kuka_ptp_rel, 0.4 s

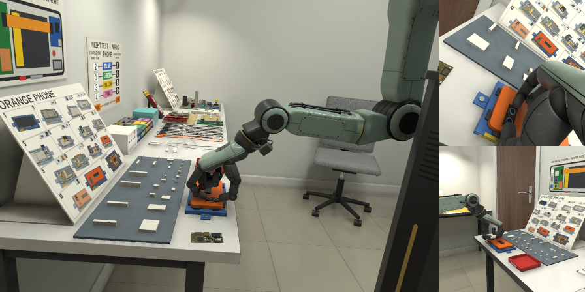R joints -69 -11 107 -10 -59 17, 240 393 23, 0 1 -100, 57 82 1, 17, tips 23 31 129, 23 81 130, 8 54 76, -13 51 68. Torso joints 700. Base. Camera -387 771 376, 82 -50 -27, -50 -86 8

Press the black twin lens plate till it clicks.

PTP_REL {A1 -0.07, A2 -0.05, A3 0.82, A4 0.03, A5 -0.75, A6 -0.07}
GRIP(1.6)
